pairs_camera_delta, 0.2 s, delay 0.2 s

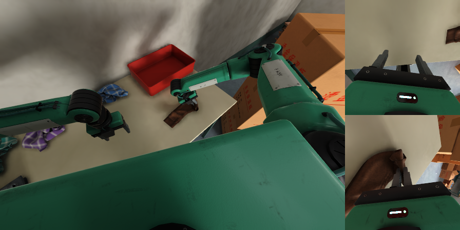R 145 -82 776, 59 30 75, 79 -41 -45, 7. L -235 81 499, 0 50 86, 92 -34 20, 79. Base. Head -14 60. Camera 684, 0 -50 -87

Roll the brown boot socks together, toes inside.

R: position x=-17 y=+7 z=+3 rotation rx=+2.2 ry=+8.9 rz=-9.4 grip=-2 | L: position x=+0 y=+0 z=+0 | base forward=+0 left=+0 turn_left=+0.0
